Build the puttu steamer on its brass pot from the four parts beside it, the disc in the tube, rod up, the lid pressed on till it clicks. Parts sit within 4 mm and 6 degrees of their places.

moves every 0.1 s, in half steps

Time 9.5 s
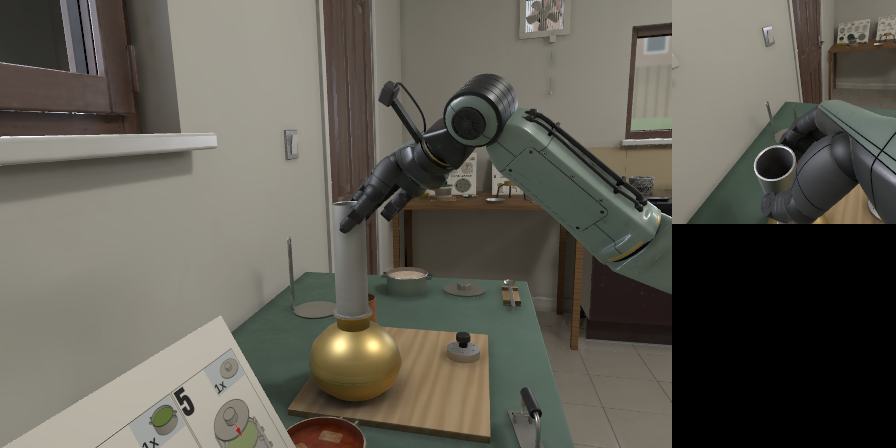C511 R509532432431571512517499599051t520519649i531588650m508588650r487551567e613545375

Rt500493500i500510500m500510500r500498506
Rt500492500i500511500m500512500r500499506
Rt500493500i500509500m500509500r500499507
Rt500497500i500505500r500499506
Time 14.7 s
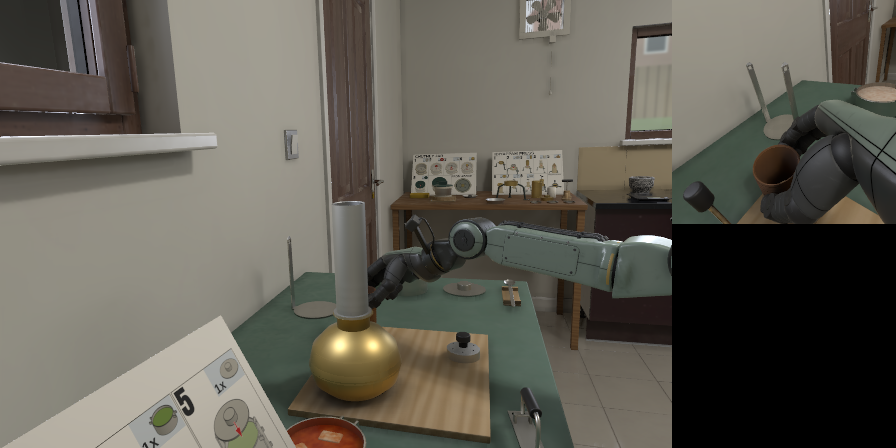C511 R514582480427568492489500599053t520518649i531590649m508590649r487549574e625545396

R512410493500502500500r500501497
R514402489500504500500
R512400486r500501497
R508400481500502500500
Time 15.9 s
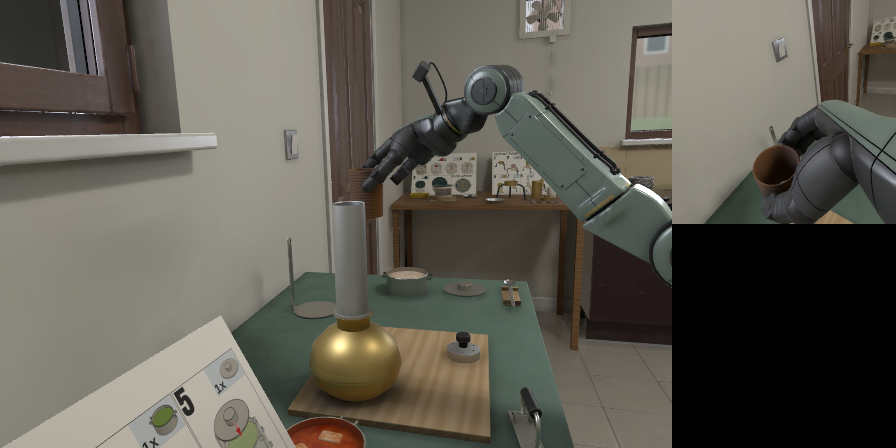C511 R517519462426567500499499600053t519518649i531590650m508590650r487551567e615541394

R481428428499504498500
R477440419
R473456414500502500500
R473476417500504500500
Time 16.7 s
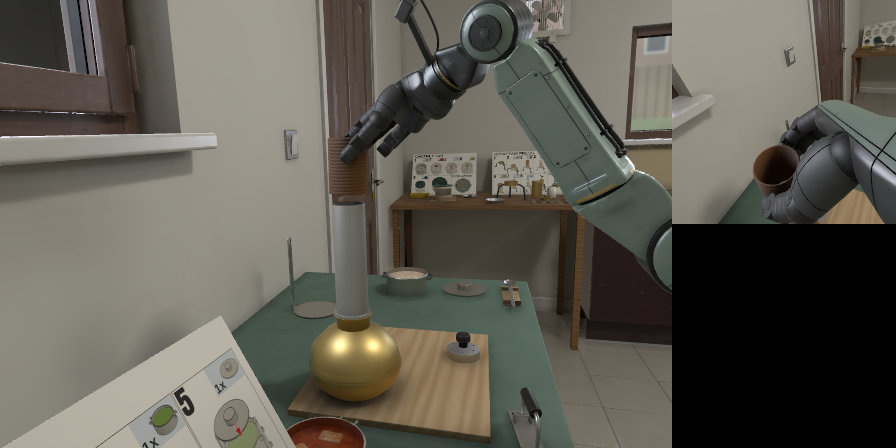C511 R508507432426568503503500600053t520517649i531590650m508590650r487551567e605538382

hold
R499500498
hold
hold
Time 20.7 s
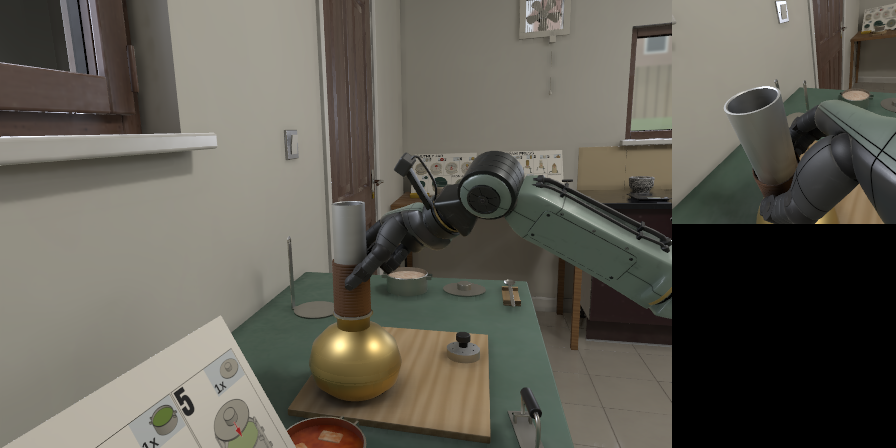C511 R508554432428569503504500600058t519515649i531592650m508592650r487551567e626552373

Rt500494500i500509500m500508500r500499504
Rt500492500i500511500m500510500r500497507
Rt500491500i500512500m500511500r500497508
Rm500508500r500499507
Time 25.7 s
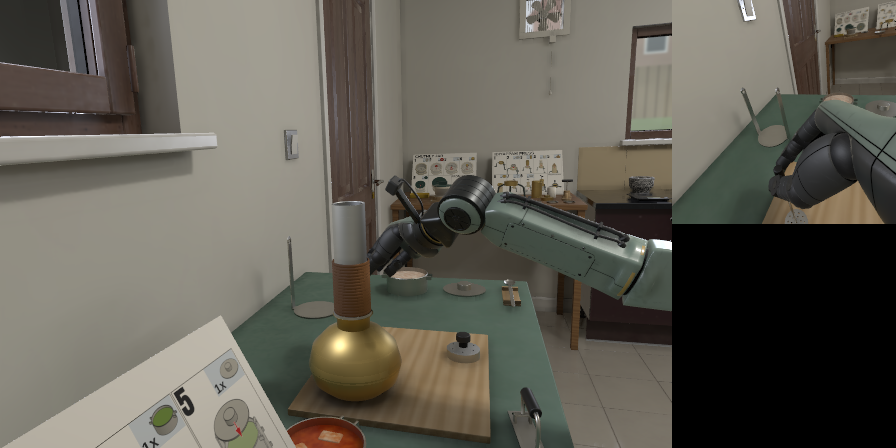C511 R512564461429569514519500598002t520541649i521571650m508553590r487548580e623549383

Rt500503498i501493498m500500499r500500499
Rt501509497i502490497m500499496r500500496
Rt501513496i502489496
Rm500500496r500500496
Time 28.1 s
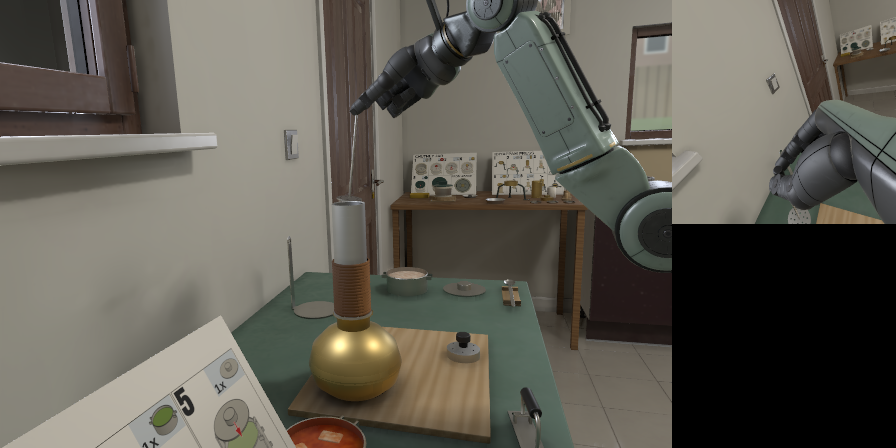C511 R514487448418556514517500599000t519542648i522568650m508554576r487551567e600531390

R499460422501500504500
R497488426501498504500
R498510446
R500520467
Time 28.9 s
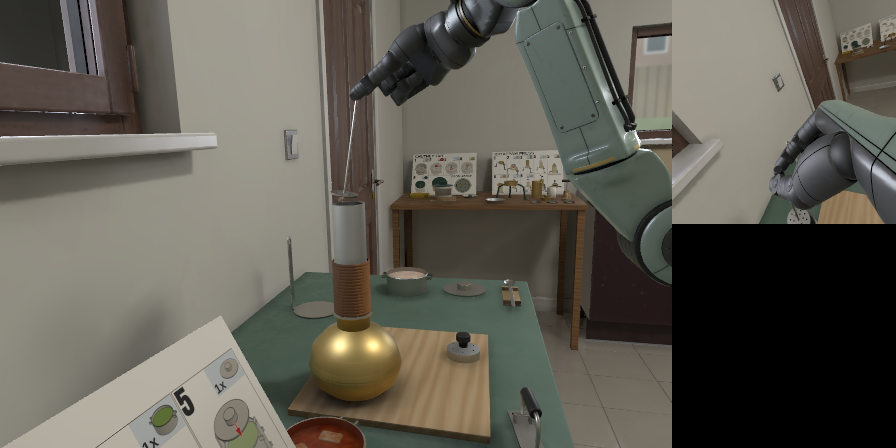C511 R514485431417553514517500599000t519542648i522568650m508554576r487551567e598533380

hold
R499506498
R496512495
R498512497
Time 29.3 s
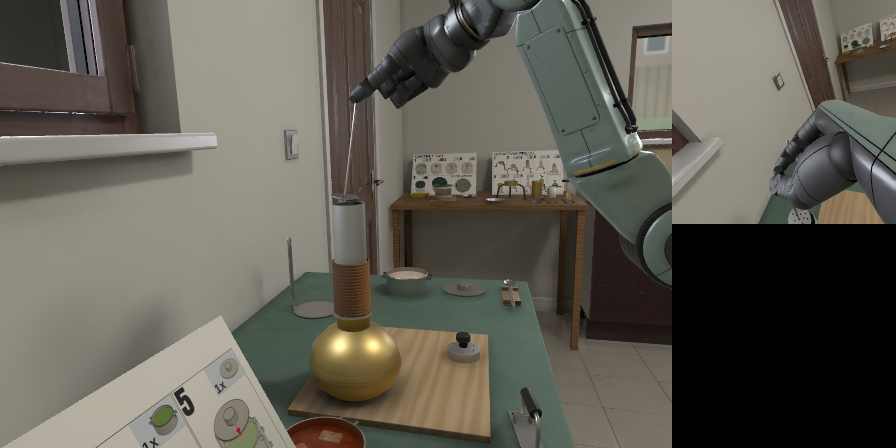C511 R513486430417554514517500599000t519542648i522568650m508554576r487551567e599534379

R502510499
R506508498
R509506498
R509506498t503512496r500501500
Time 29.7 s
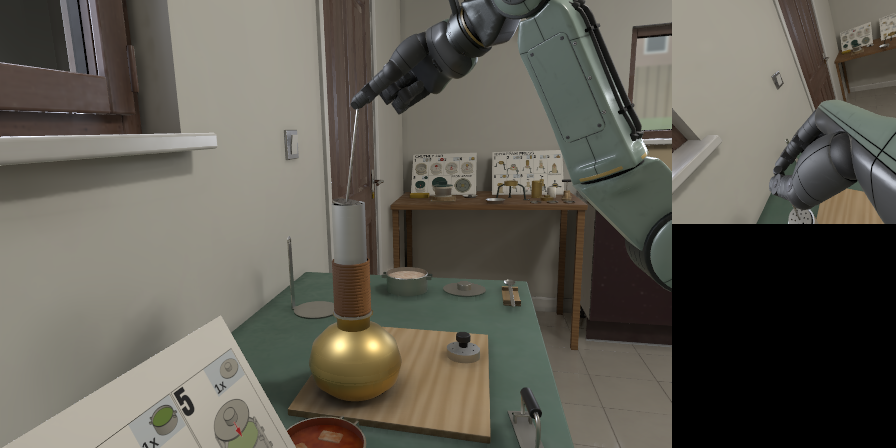C511 R514488430417553514517500599000t519542648i522568650m508554576r487551567e601535379

R506506498
R503504498
hold
hold
hold
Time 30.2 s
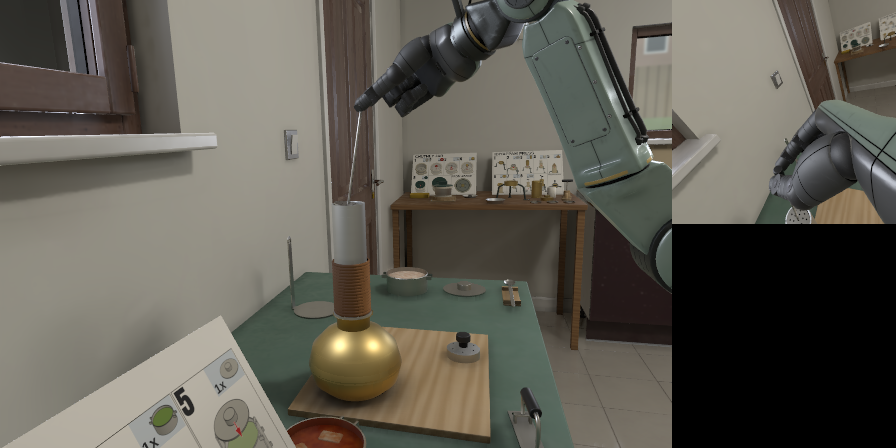C511 R515489429417553514517500599000t520542648i522568650m508554576r487552567e602536378

R492516503499500493500
R484536505499500486500
R475554507496500482500
R473566508497500480500
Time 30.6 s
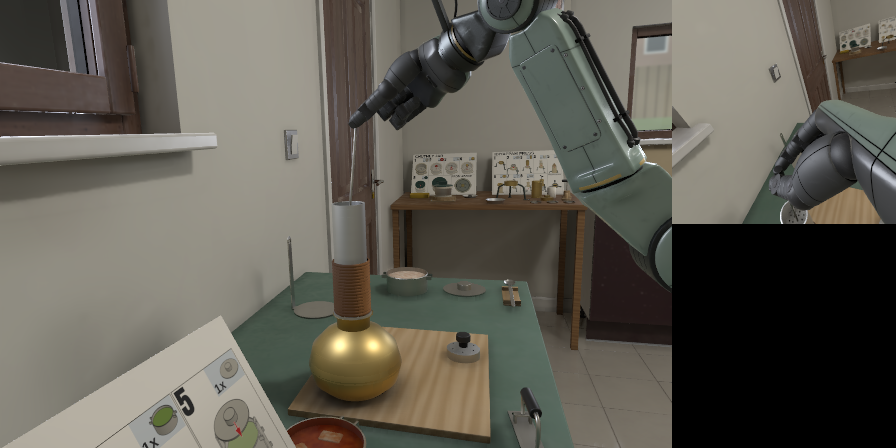C511 R512497430422561513517500599000t520542648i522568650m508554576r487552567e601536378

R478570507498500484500
R484568505499500488500
R493564501499500493500
R497556500
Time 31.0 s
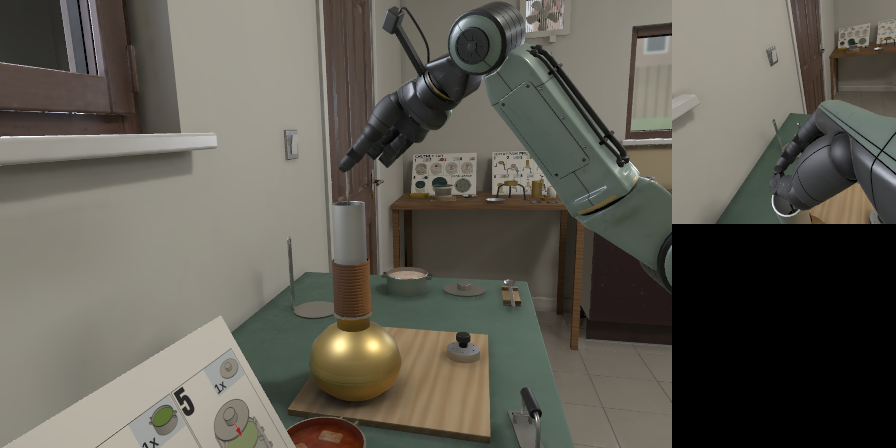C511 R508512432428568512517500599000t520542648i522568650m508554576r487552567e604539377

R500550500
R500540500
R502530499
R502522499
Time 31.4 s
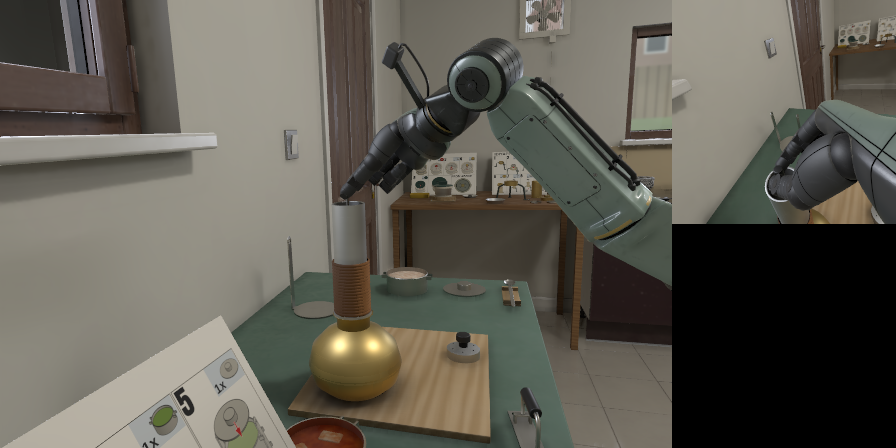C511 R508521431428568512517500599000t520542648i522568650m508554576r487552567e609542376

R500512500
R500504500
hold
hold
Rt502509498i501492498
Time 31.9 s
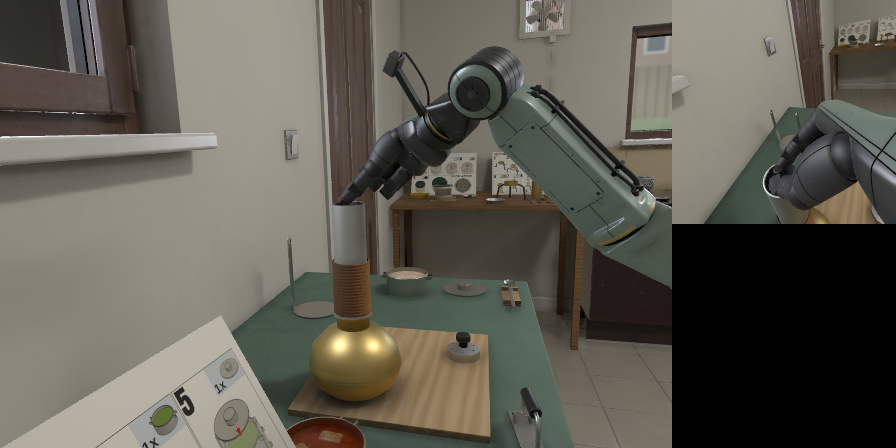C511 R508523431428568512517500599000t520542648i522568650m508554576r487552567e610543375

Rt501503499i501497499
Rt500499500i500500499
Ri500500499
Rt500499500i500501500
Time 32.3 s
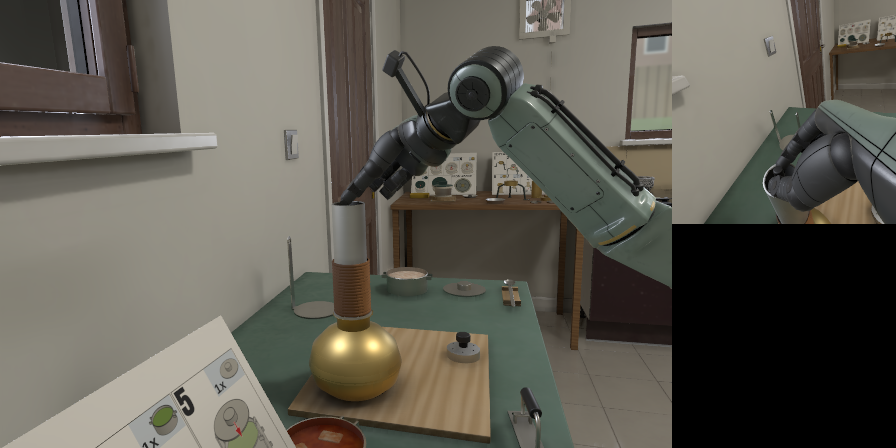C511 R508523431428568512517500599003t520540648i522570650m508554576r487552567e610543376

Ri500501500
Rt500498500i499503500
Ri499503500m500500501r500499501
R500498500i499504500m500499506r500498506
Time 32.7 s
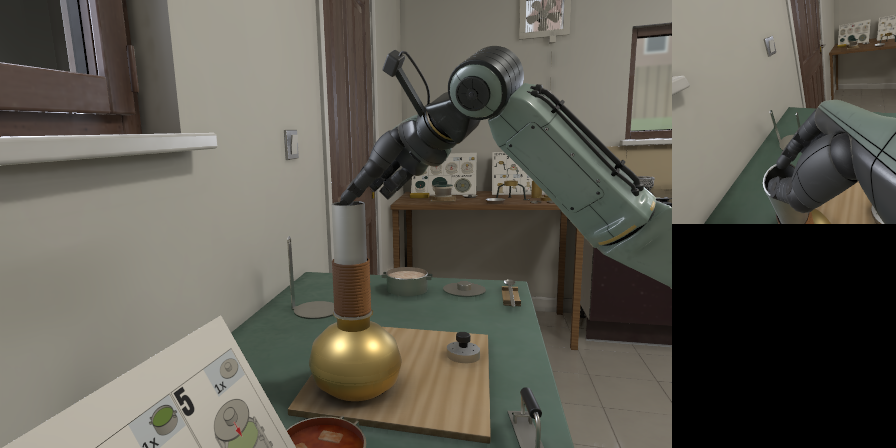C511 R508523431428568512517500599006t520538648i521573650m508554576r487551568e610543376

R500492500m500499505
R500482500m500499509r500499507
R500472500m500500505r500499506
R500466500m500501505r500499506
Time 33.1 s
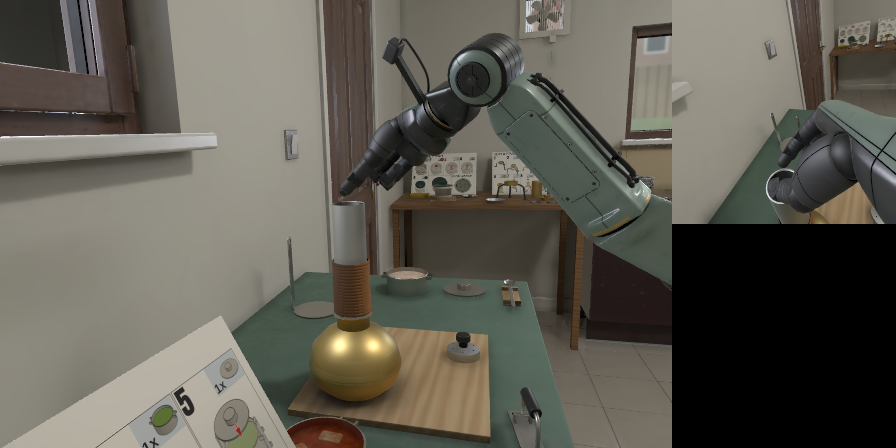C511 R508518431428568512517500599007t520538648i521575650m508552585r487549577e608542376

R500468500m500500503
R500476500m500500503
Rm500500503
R500496500
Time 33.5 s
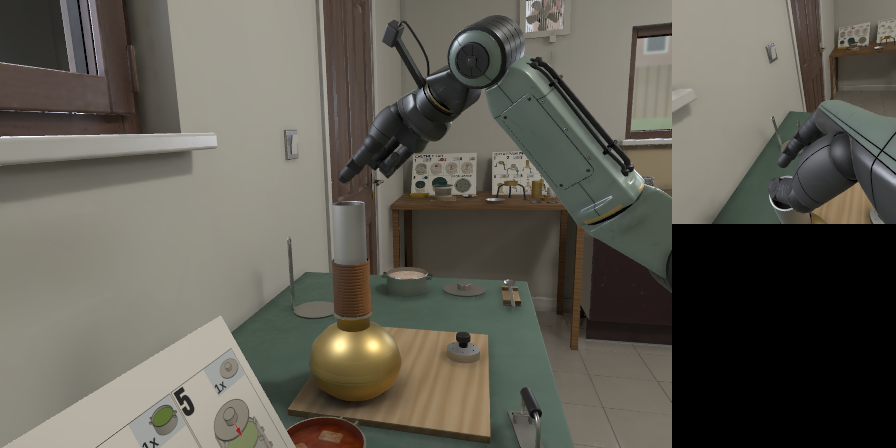C511 R508514431428568512517500599007t520538648i521575650m508552589r487548579e605540377

hold
hold
R522514498t500497500i500503500
R544528498499502498500t500493500i499506500
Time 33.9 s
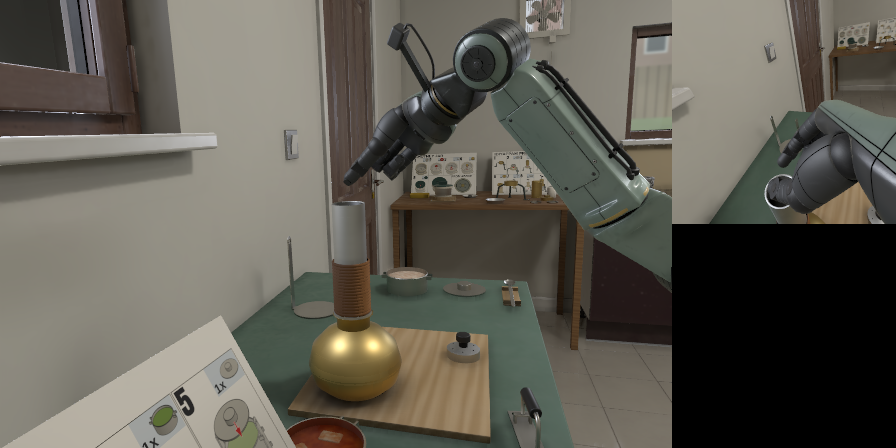C511 R511516431428569512517500599009t520536648i521576650m508553589r487548579e607541377

R561544503t500490500i499509500
R567556508499504498500t500489500i499511500
R568566512t500489500i499511500
R564572516500504497500t500489500i499512500
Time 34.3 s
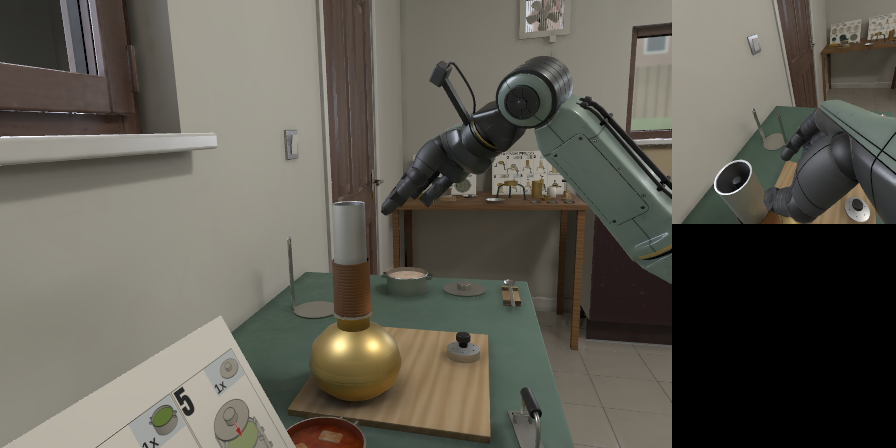C511 R526529433429569514519500598029t519523648i520589650m508553589r487548579e621549374

R559576520500506497500t500491500
R556578522499506498500
R555578525499506498500
R555576525500506497500
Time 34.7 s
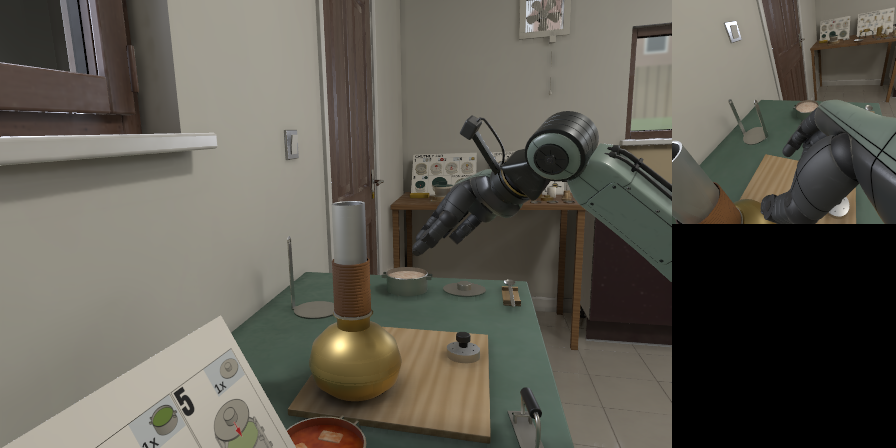C511 R539546439431570516523500597039t519517648i519595650m508553589r487548579e638556371

R557576524500508497500
R557578524500508497500
R557576524500506497500
R560574524500506497500
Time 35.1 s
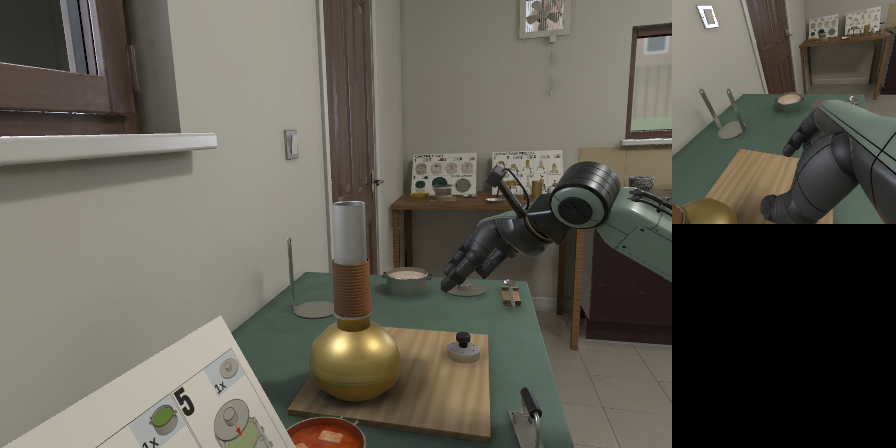C511 R551563444433572519528500596039t519516648i519595650m508553589r487548579e652559366

R561574523499506498500
R560572521499506498500
R553564519
R545556515500504497500
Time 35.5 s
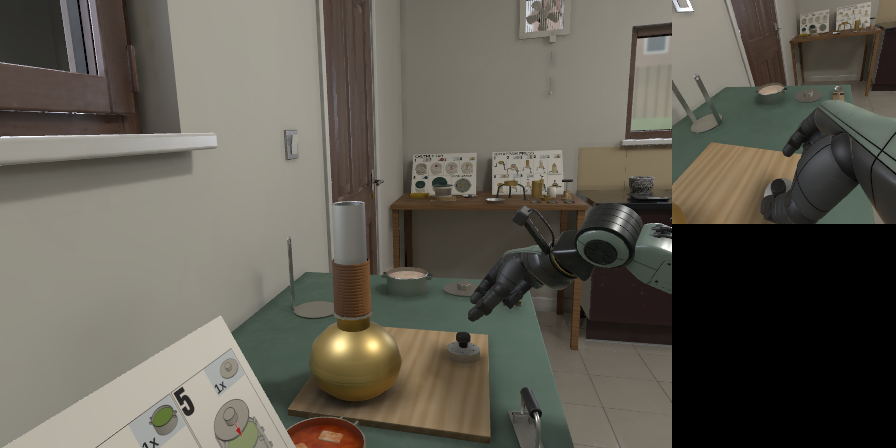C511 R564578449435573521531501595039t519516648i519596650m508553589r487548579e663560361

R530546512
R517534509
R507518505
R501506502
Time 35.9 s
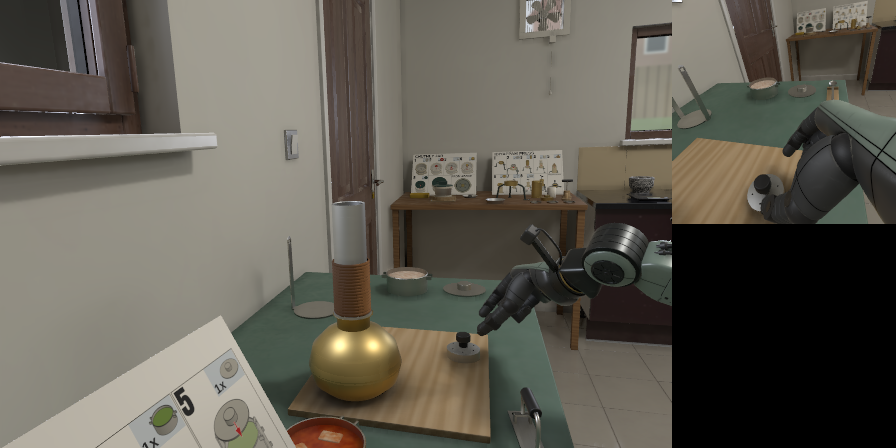C511 R567584450435573521532500595039t519516648i519596650m508553589r487548579e666560358

R500502500
hold
hold
R488514504t500505500i500497500
R473530508t500509500i500493500
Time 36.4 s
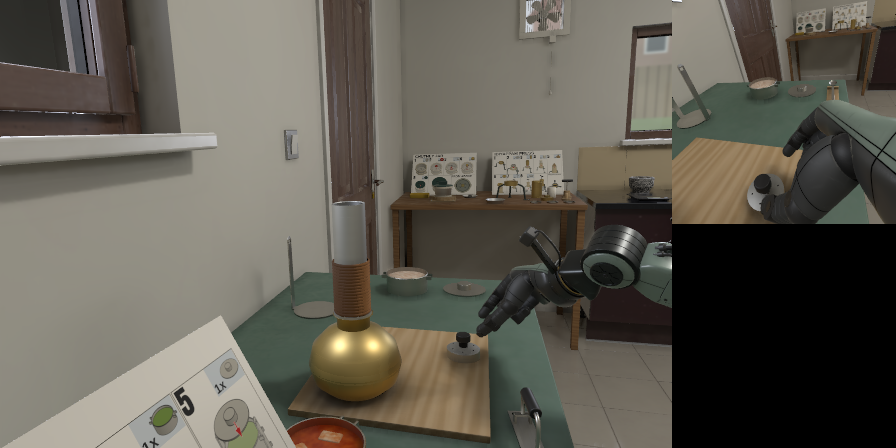C511 R566586451435573522532500595038t519517648i519595650m508553589r487548579e666560359

R467534510t500511500i500490500
R470532511t500511500i501489500
R479526509t500509500i501489500
R488516504t500509500i501489500
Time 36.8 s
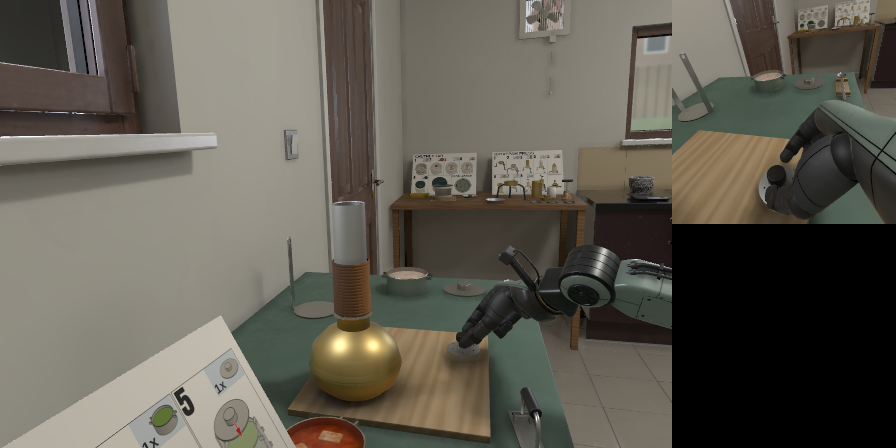C511 R560593453435573522532500595018t519530648i520583650m508553589r487548579e661560362

R496506501t500509500i501490500
Rt500501500i500498500
Rt501508497i501491497m500500497r500500498
Rt502516495i503483494m500500496r500500496
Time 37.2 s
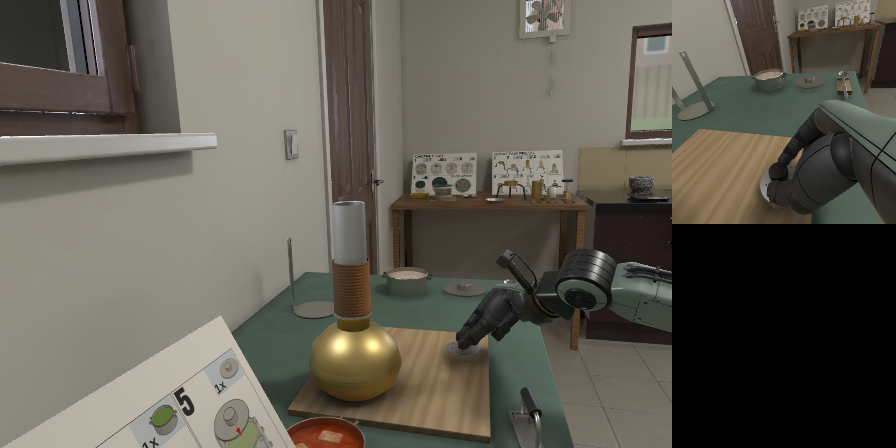C511 R559594453435573522532500595011t519535648i521576650m508553589r487548579e661560362

Rt502521493i503480493
Rt502520494m500500496r500500496
Rt502521494i503481494m500500496r500500497
Rm500500496r500500497
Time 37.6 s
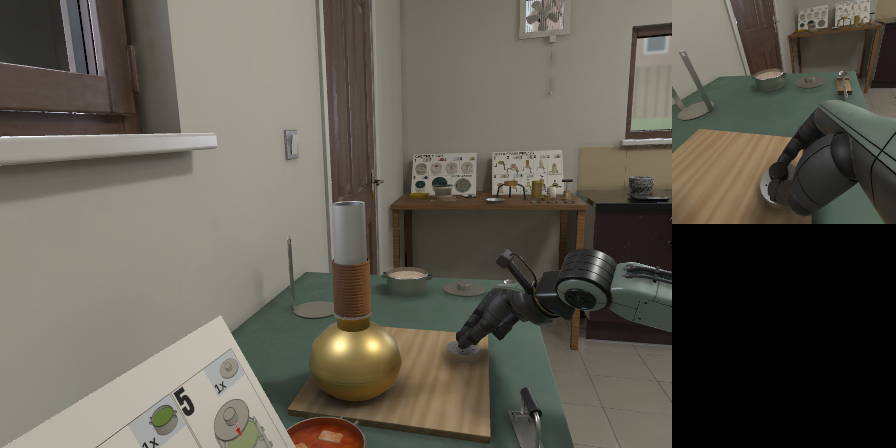C511 R559594453435573522532500595008t519536648i521575649m508553583r487549574e661560362

Rm500500496r500501497
hold
R500496500i504480493m500500496r500501497
R500474500
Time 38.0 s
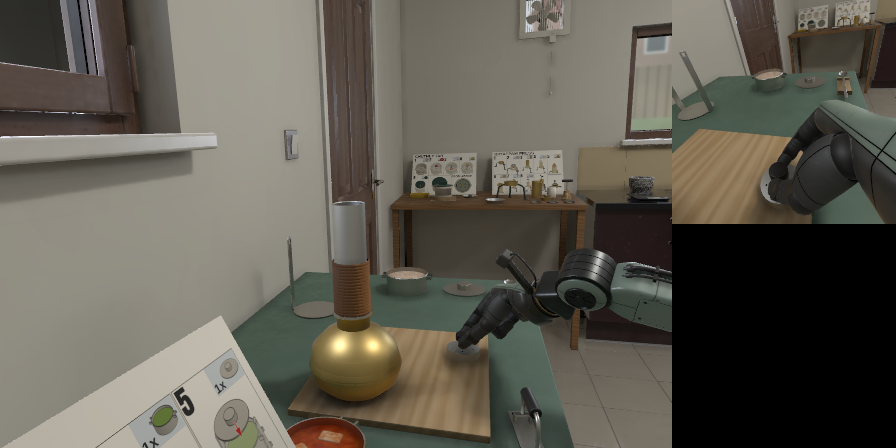C511 R559594453435573522532500595008t519537648i521575650m508553579r487550571e661560362

R496448498m500501497r500501497
R478430492
R462422484
R454416480t504519494r500501499
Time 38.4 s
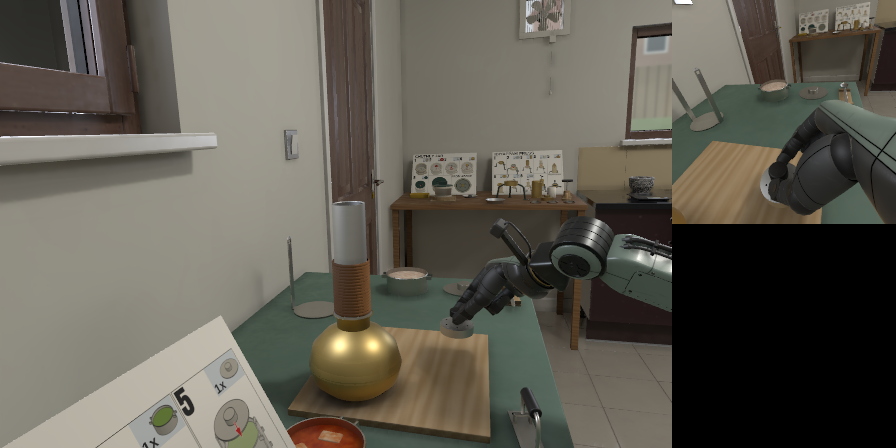C511 R555579451435573522532500595008t519537648i523575650m508554576r487551568e657560365

R451412480
R454410483
R458408485500498500500
R461406483
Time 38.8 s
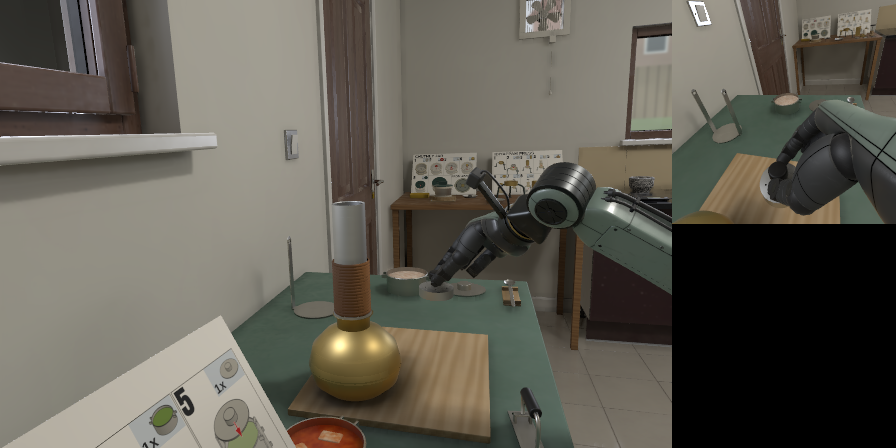C511 R545560447435573522532500595009t520537648i523575650m508554576r487551567e645558370

R464406483
R466404486500498500500
R469404486
R469404486
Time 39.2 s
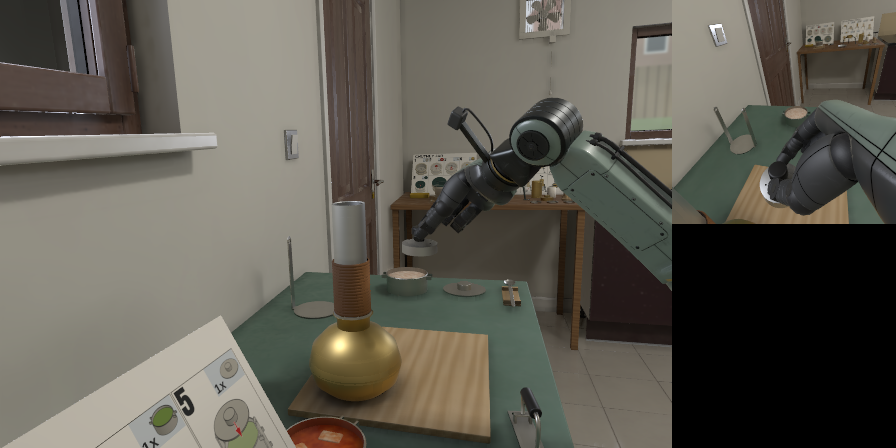C511 R538539444435573521531500595009t520537648i523575650m508554576r487551567e630553375

R467404488500498500500
R461408483
R453416479
R438432473
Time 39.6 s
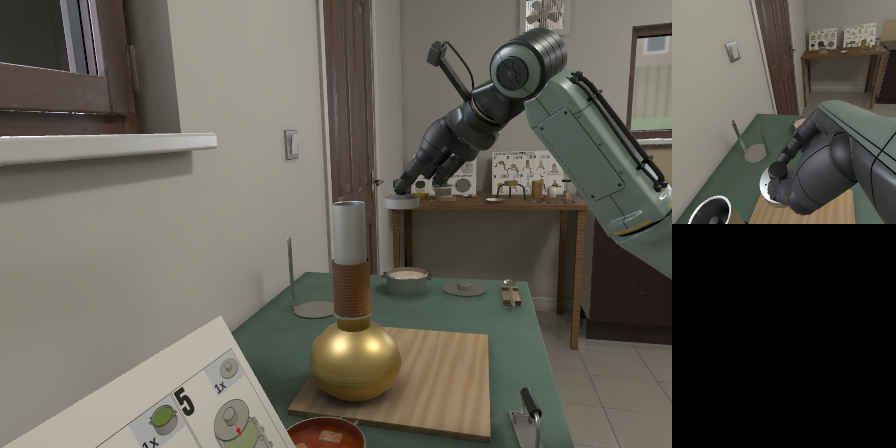C511 R529518440435573521530500595009t520537648i523575650m508554576r487551567e613544378

R424450468498498501500
R421476468
R429496472500498500500t505520494i502480493
R451510480
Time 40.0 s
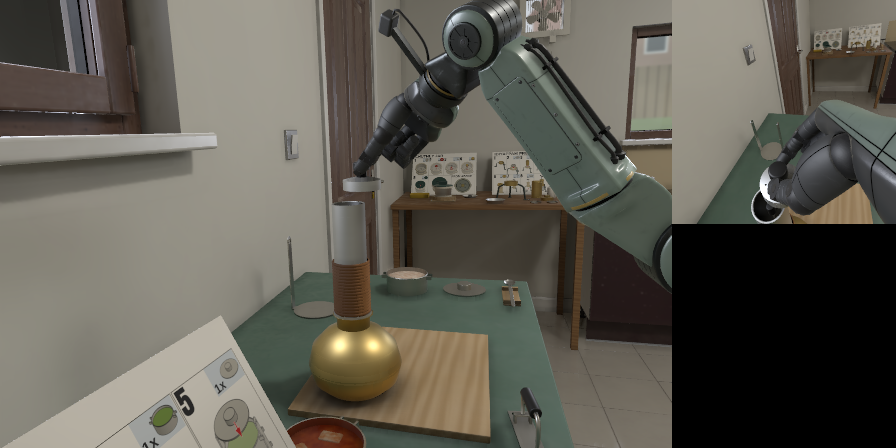C511 R513512433435574520529500596009t520537648i522575650m508554576r487551567e601536377

R470516488
R485512494
R496506498
hold
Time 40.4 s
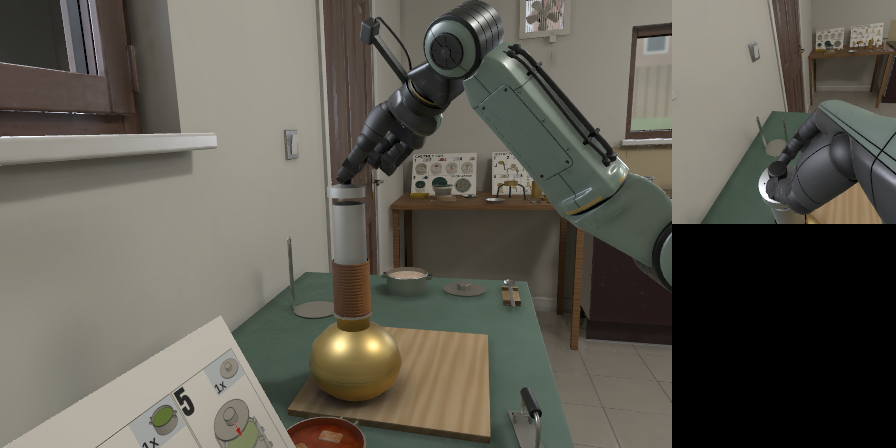C511 R508515431435573520529500596009t522537648i522575650m508554576r487551567e600536375

R500500500t501520494
hold
hold
R500504497505500496500
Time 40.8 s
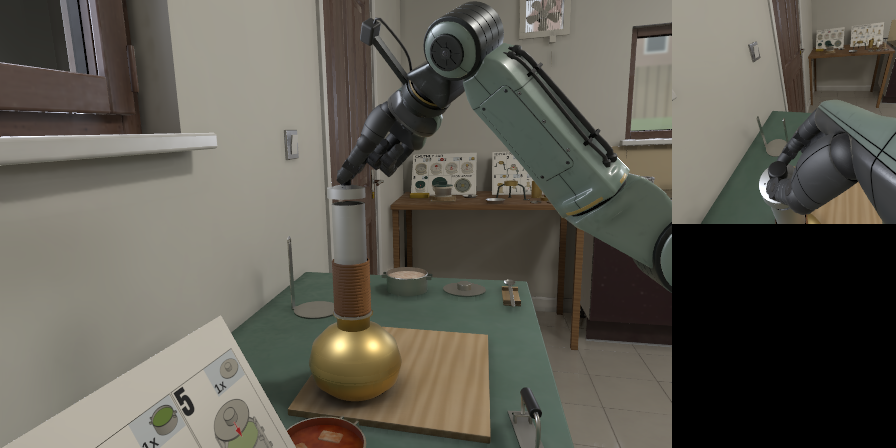C511 R508515431435573520529500596009t521537648i522575650m508554576r487551567e600536375

R502508493507500492500
R502510496
R502508499
R500508500
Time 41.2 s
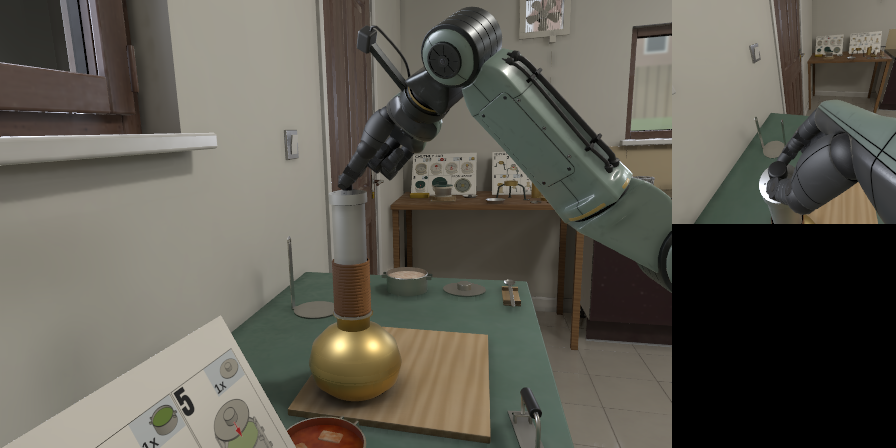C511 R509517431437575522529496596009t521537648i522575650m508554576r487551567e600536374

R500508500
R500510500
R500508500
R502504499
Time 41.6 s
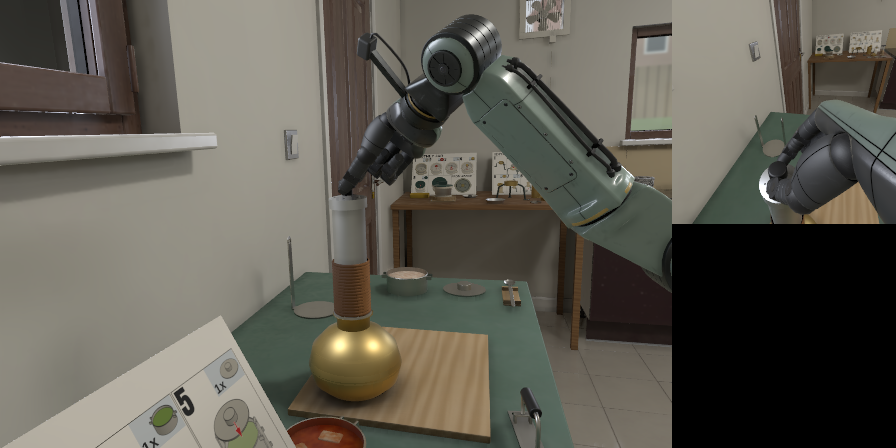C511 R509519431437575522529496596009t521537648i522575650m508554576r487551567e601537374

hold
R500500500
hold
R500500500
R500504500
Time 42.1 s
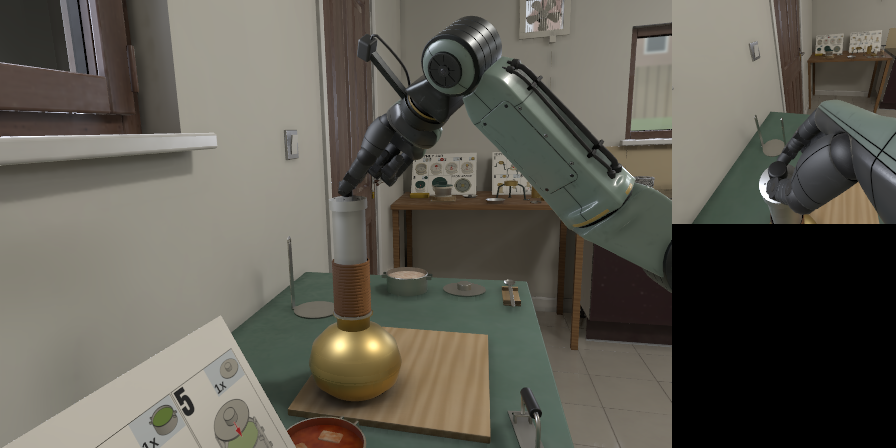C511 R509519431437575522529496596009t521537648i522575650m508554576r487551567e602537374

R500510500
R500512500
R500514500
R500518500
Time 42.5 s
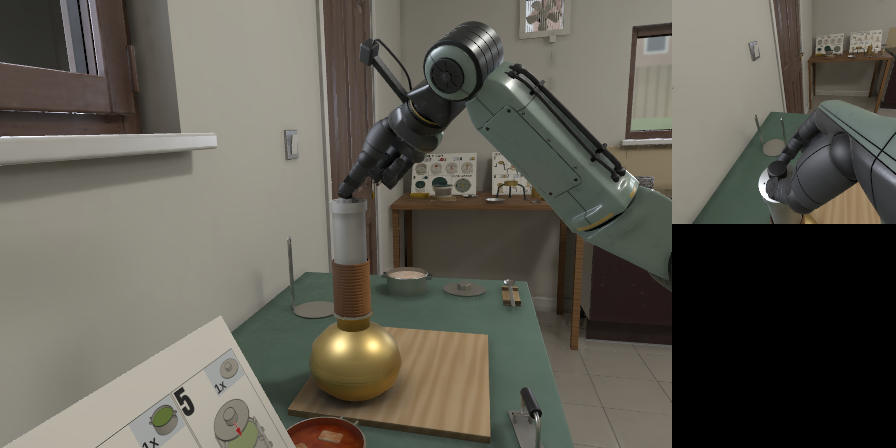C511 R509520431437574522529496596009t523537648i522575650m508554576r487551567e602538374

R500520500t500519494
hold
hold
R498510501
R498502501
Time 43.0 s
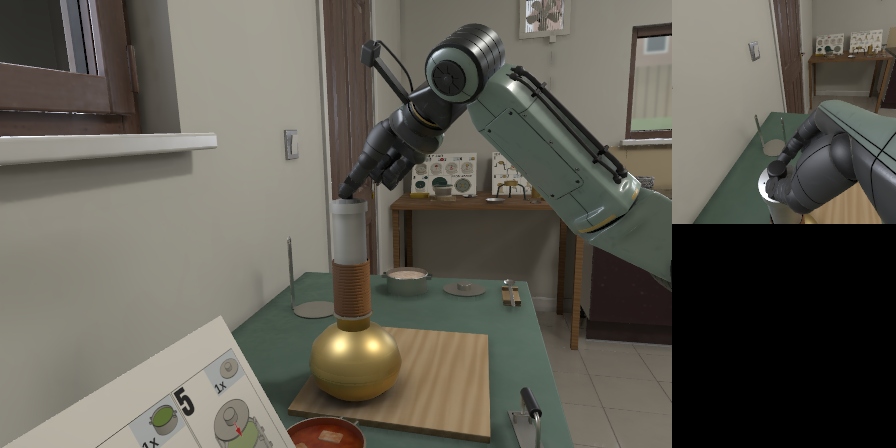C511 R509520431437574522529496596009t523537648i522575650m508554576r487551567e603538374

R497498500
R500494500
R500492500
hold
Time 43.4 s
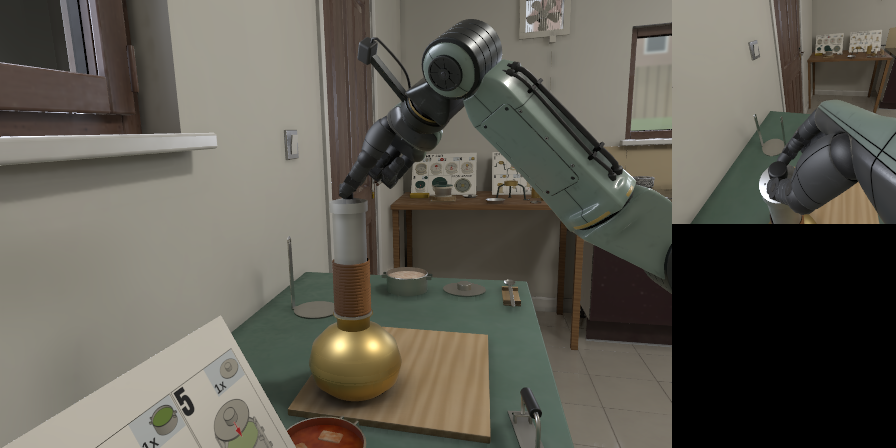C511 R509520431437575522529496596008t521537648i522575650m508554576r487551567e602538374

hold
hold
R502500499t500510498i501489497
R502502499t501500500i500499500
R500502500t500499500i500501500
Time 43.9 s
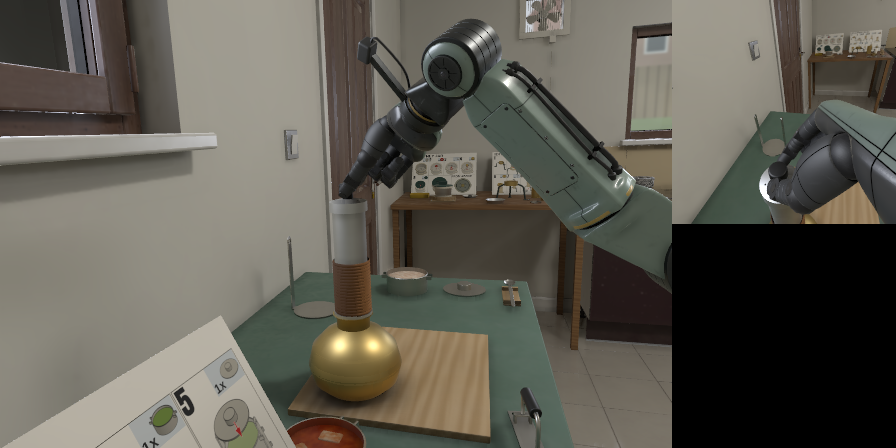C511 R509520431437575522529496596010t520536649i521576650m508554576r487551567e602538374

R500502500
Rt500499500i500500499
Ri500501500
Rt500495500i500504500m500500501r500500501
Rt500492500i499509500m500499506r500498506
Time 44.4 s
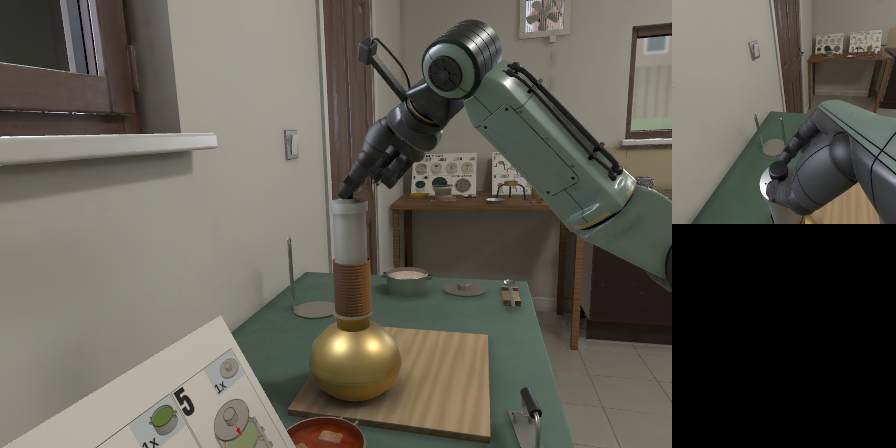C511 R509520431437575522529496596014t520534649i521579650m508554576r487551567e602538374

Rt499493500i498509500m500500507
Ri499504500m500500507r500499506
R503496500m499500507r500499506
R513480497t500496500i500502500m499499506r500499506
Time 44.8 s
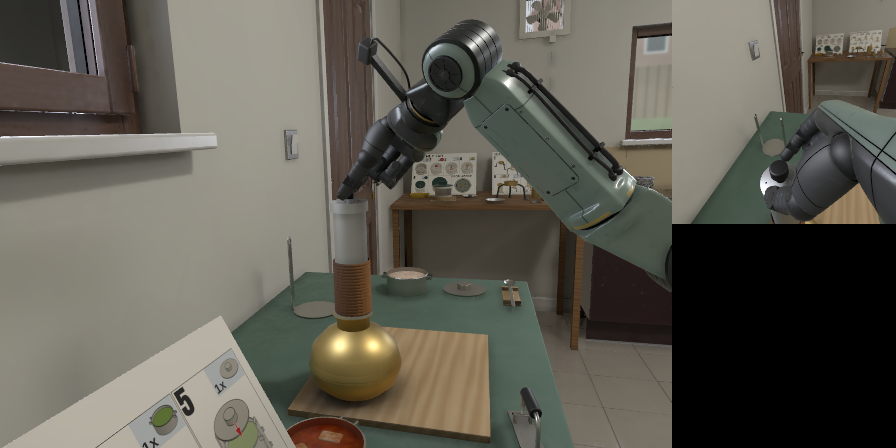C511 R509520431437575522529496596024t520527648i520586650m508553585r487549575e602538374

R527458492t500493500i500506500
R543444484t500490500i500509500m500500502
R557438478t500489500i500510500r500500501
R558444480t500491500i500508500
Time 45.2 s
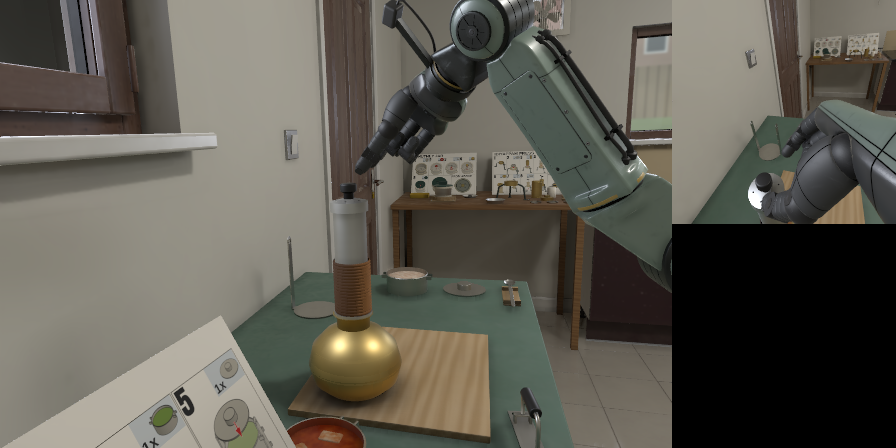C511 R518508428437574522529496596037t520518649i520595650m508553589r487548579e601537373

R552456482t500494500
R540468486
R528476490
R513488494
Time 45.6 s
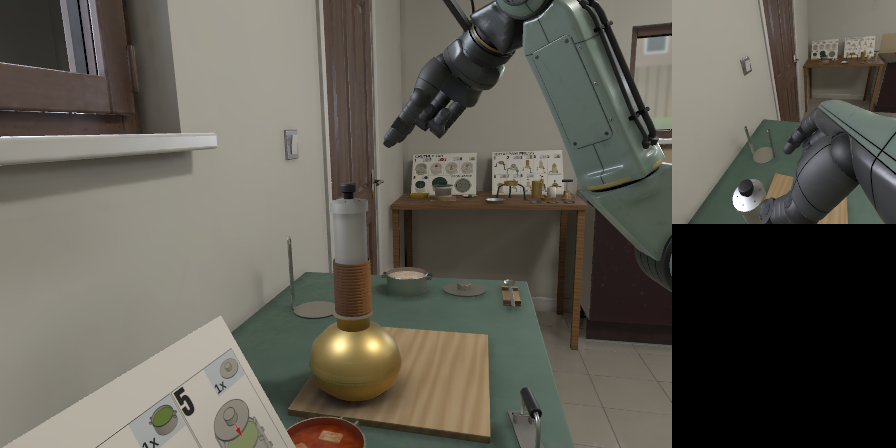C511 R527500424437575522529496596045t520512649i520600650m508553589r487548580e600536373

hold
R500500500
hold
hold
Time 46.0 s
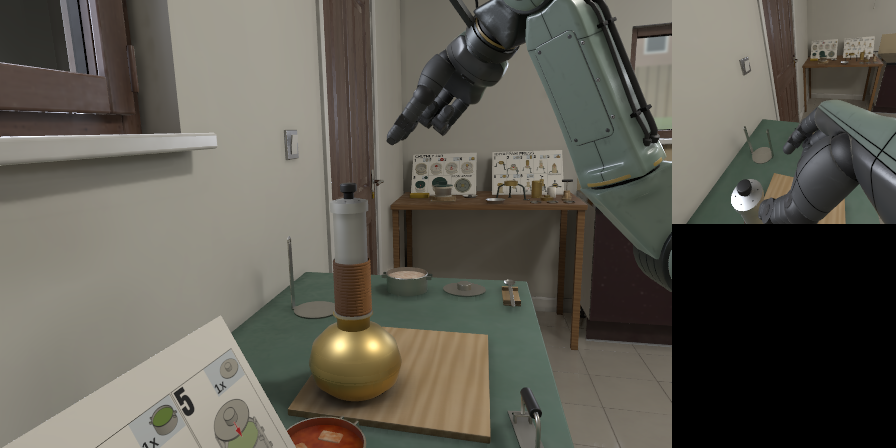C511 R527500424437575522529496596046t520512649i520600650m508553589r487548580e600536373

hold
hold
hold
hold
